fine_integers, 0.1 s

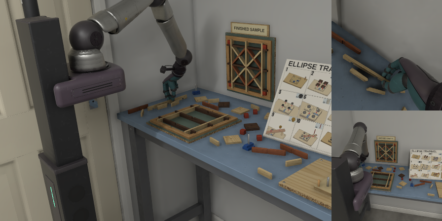R 554 234 906, 0 -5 -100, 0 100 -5, 9, tips 15 35 124, 24 59 126, 6 59 125, -10 40 66, -22 39 59. Base. Camera -475 -1225 1508, 53 78 -35, 81 -59 -8
55380,23422,90606,5,-31384,812,902,1465,3470,12421,2406,5863,12558,648,5880,12547,-964,4030,6591,-2152,3858,5921,0,0,0

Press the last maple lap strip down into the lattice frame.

55429,23386,89814,-15,-31401,807,147,1465,3870,12421,2406,5263,12558,648,5380,12547,-969,4050,6593,-2134,3856,5923,-3,-8,-6
